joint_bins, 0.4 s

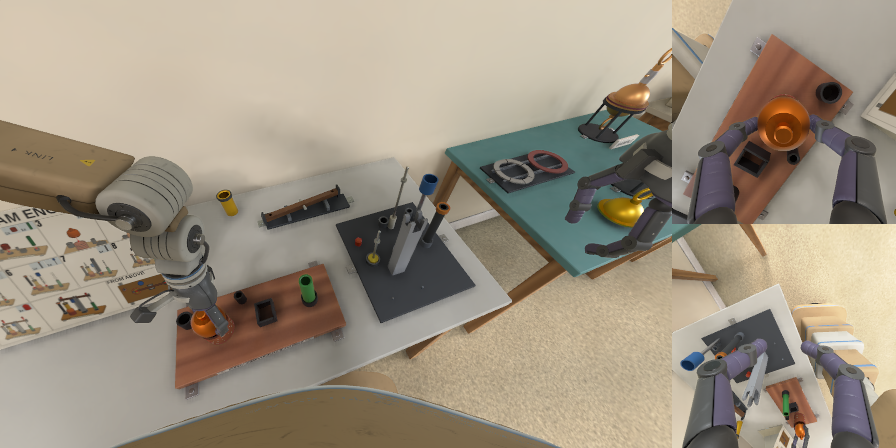R joints 151 51 -131 121 -81 34 -26, 313 -367 1092, 0 0 -100, -100 9 0, 39, tips 0 -28 146, 0 28 146. L joints 100 29 -120 125 -71 2 57, 255 257 873, -17 12 -98, 57 82 0, 51, tips 0 34 146, 0 -34 146. Torso joints 522. Base. Head 0 52. Camera 95 -1 1384, 62 0 -79, 0 -100 0

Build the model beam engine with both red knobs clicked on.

128 128 128 128 128 128 128 79 128 128 128 128 128 128 123 127 126 124 130 123 125 74 128 128 128 128 128 128 128 128 128 128 128 128
